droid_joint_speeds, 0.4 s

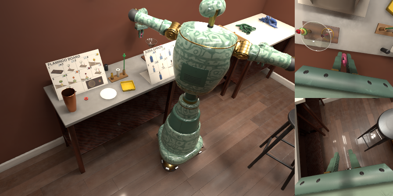R joints 44 84 -58 127 72 -87 -75, 401 -430 262, 43 -25 -87, -50 -87 0, 30. L joints 20 98 -39 90 123 -86 76, 303 610 260, -5 0 -100, -84 55 4, 15. Torso joints 473. Base. Camera -1398 -161 1289, 67 26 -69, 41 -91 6

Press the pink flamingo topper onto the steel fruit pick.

[0.00, 0.00, 0.00, 0.00, 0.00, 0.00, 0.00, 0.73, 0.36, -0.60, 0.75, -0.11, 0.11, -1.39, 1.55, 1.00, 0.000, 0.000, 0.000, 0.000]
